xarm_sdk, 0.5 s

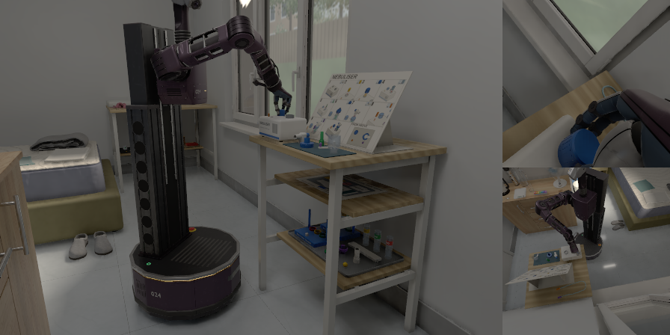R 419 175 884, 1 2 -100, 50 87 2, 24, tips 9 18 104, 25 53 105, 7 56 105, -9 36 47, -18 35 43. Base. Camera 828 -1305 1024, -34 91 -25, 94 35 -1
arm.set_servo_cartesian([418.6, 174.7, 884.3, 178.7, -0.1, 149.9])
arm.set_gripper_position(249)
arm.move_thumb(9.0, 18.2, 103.9)
arm.move_index(25.0, 53.1, 104.5)
arm.move_middle(6.7, 55.8, 104.8)
arm.move_ring(-8.8, 35.9, 47.4)
arm.move_little(-18.4, 35.0, 43.2)
base.move(0.0, 0.0, 0.0)

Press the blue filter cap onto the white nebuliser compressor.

arm.set_servo_cartesian([417.6, 174.3, 881.6, 179.3, -0.3, 150.0])
arm.set_gripper_position(98)
arm.move_thumb(14.9, 49.9, 91.8)
arm.move_index(17.5, 40.1, 99.8)
arm.move_middle(4.2, 39.9, 97.9)
arm.move_ring(-9.0, 36.1, 47.3)
arm.move_little(-18.1, 35.0, 43.2)
